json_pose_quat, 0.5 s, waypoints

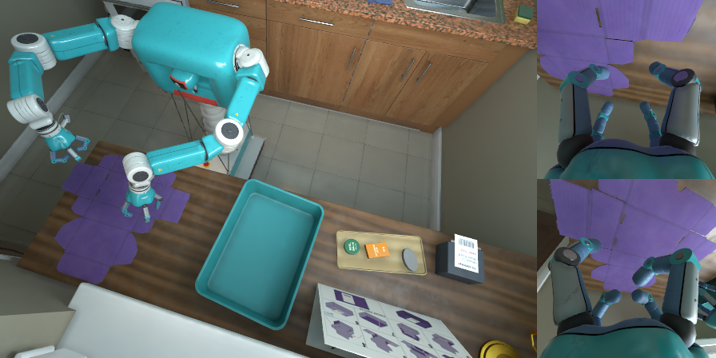R 588 -194 184, 17 14 -98, 37 91 19, 57, tips 0 -51 123, 19 0 91, 0 19 91, -19 0 91. L 677 87 127, 38 -15 -91, -69 61 -39, 72, tips 0 47 124, 39 0 124, 0 -39 124, -39 0 124. Base. Camera 796 581 991, -39 -13 -91, -32 95 1
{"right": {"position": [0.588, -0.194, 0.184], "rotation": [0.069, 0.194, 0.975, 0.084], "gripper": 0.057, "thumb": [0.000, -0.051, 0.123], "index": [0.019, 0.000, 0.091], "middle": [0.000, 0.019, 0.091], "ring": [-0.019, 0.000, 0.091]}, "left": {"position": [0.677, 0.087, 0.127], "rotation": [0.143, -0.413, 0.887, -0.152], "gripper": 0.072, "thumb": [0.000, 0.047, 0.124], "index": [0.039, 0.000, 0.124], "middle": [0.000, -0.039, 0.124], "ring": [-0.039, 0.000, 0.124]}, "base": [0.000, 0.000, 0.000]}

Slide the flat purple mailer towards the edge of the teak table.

{"right": {"position": [0.654, -0.223, 0.156], "rotation": [0.104, 0.294, 0.941, 0.127]}, "left": {"position": [0.689, 0.087, 0.100], "rotation": [0.143, -0.412, 0.887, -0.153], "gripper": 0.042, "thumb": [0.000, 0.029, 0.121], "index": [0.016, 0.000, 0.118], "middle": [0.000, -0.016, 0.118], "ring": [-0.016, 0.000, 0.118]}}
